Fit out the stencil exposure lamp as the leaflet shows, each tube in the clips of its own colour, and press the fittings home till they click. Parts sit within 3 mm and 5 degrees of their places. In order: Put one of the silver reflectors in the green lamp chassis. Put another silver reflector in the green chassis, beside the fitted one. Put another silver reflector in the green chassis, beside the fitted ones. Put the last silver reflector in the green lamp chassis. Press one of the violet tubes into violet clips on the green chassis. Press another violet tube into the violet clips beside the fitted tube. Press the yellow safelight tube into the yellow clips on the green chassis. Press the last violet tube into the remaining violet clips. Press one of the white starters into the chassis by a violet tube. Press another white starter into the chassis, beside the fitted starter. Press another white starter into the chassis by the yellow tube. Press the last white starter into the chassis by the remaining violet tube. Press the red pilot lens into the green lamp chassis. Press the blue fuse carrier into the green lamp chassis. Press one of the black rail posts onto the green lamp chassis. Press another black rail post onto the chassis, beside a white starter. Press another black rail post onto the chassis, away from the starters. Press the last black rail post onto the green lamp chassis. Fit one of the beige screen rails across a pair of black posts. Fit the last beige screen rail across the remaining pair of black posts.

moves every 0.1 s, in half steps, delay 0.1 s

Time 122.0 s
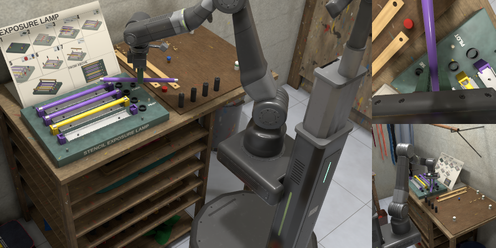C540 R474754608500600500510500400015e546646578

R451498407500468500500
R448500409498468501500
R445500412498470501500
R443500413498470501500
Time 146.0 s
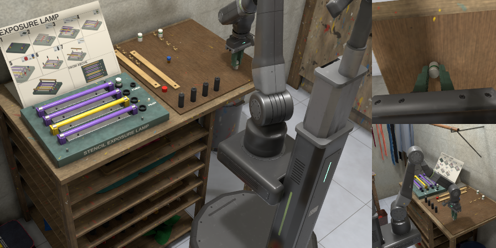C540 R569766668500600500422500437020e578643604

R417482452
R407488449
R406490448
R406490448
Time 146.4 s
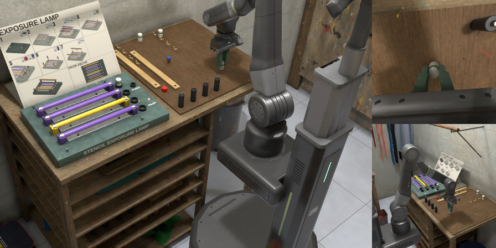C540 R549764657500600500422500437020e573641596

R406490448
R407490449
R407490449
R406492448
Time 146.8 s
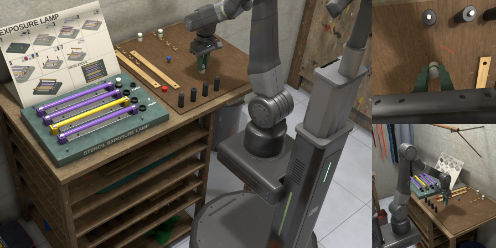C540 R531762648500600500422500437020e568640591

R405492449
R406490450
R407490449
R406490448
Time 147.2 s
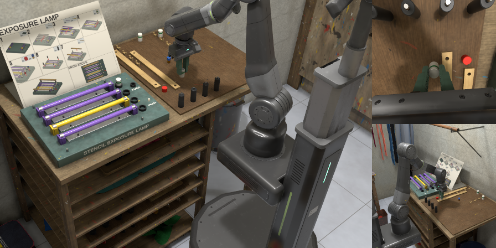C540 R511760636500600500422500437020e561642587

R405490449
R406490450
R407490449
R407492449
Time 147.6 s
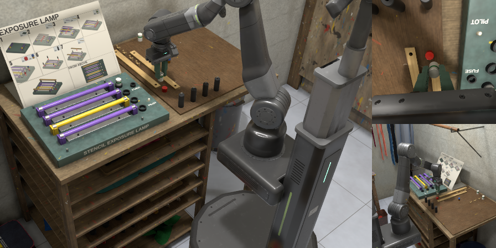C540 R487758624500600500422500437020e552644584

R407492449
R407492449
R414494452
R433506461
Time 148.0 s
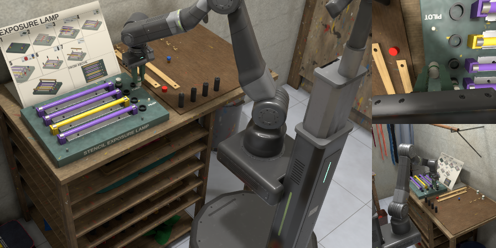C540 R468757613500600500422500437020e541649581

R453516474
R478512489
hold
R503498501
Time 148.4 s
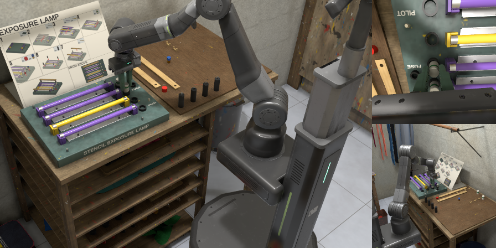C540 R463759611500600500422500437020e536652580

hold
hold
hold
R506498501
hold
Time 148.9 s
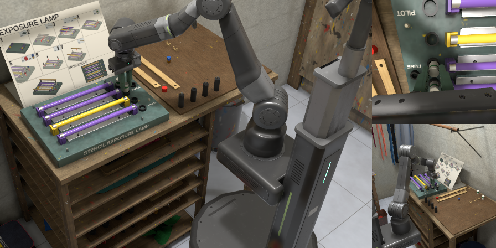C540 R463759611500600500422500437020e536652580

R506498501
hold
hold
hold
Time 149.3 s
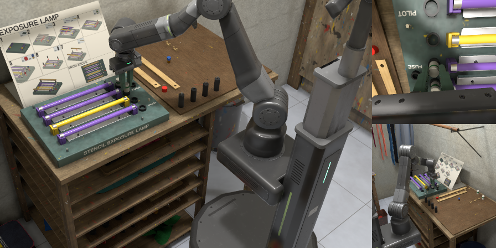C540 R464759611500600500422500437020e536652580

R501500502
R499502503
R501510502499500498500
R503516501
R503520501
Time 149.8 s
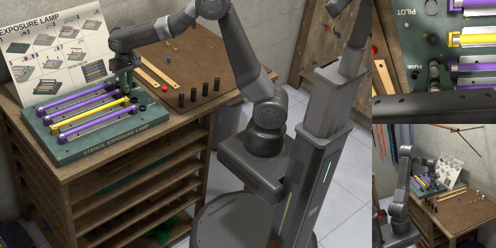C540 R463762611501600499422500437020e535653581

R503522501
R503516501
R501518502
hold
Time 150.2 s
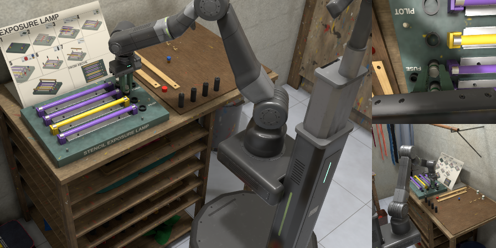C540 R463763611500600500423500437020e534653581

hold
R501508502
R503498501
R503496501
hold
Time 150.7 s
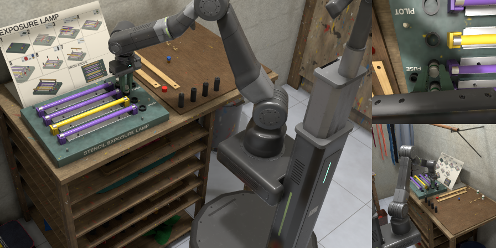C540 R463763611500600500423500437020e534653581

hold
R501496502500500500510
hold
hold
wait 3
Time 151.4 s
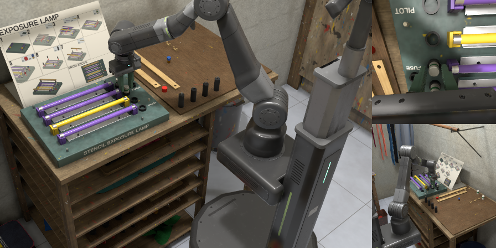C540 R463762611500600500422500437030e534653581

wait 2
R505474504
R507452514
R514454549
R520474583500500500504
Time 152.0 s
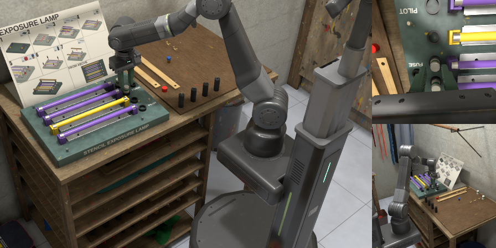C540 R464756614500600500422500437030e537651582

R525490601
R526498603
R527502600
R527504600
